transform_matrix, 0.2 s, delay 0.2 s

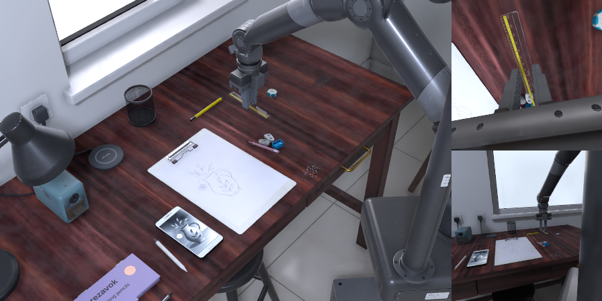R 522 471 68, 0 1 -100, 66 -75 -1, 19. Camera -859 552 1207, 72 0 -69, -4 -100 -4
matrix: 0.754 0.657 -0.003 0.522 0.657 -0.754 0.008 0.471 0.003 -0.008 -1.000 0.068; gripper: 0.019

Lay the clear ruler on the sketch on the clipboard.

matrix: 0.738 0.674 -0.006 0.429 0.674 -0.738 0.001 0.507 -0.004 -0.005 -1.000 0.069; gripper: 0.009
